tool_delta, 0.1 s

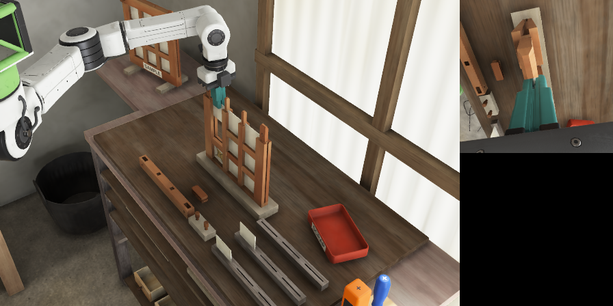R -35 861 1253, 5 100 3, 81 -5 58, 1. Base. Camera 1980, 0 64 77, 100 0 0

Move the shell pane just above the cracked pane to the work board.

R499502461506500500502 B500500500
